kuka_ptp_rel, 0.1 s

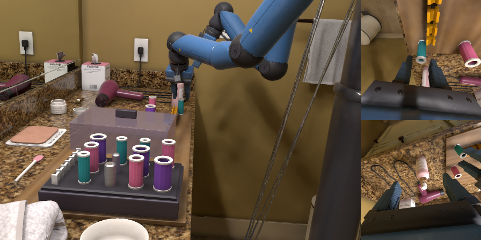R joints 49 -3 133 17 -111 -34, 355 -440 196, 39 -4 -92, 10 99 0, 94. L joints -50 32 62 19 -79 -52, 409 -293 88, -8 -40 -91, 98 -20 0, 38. Torso joints 795. Base. Camera 356 1045 399, 4 -96 -29, -100 -6 6

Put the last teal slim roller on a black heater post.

L: PTP_REL {A1 0.07, A2 0.21, A3 -1.38, A4 0.10, A5 1.08, A6 -0.45}
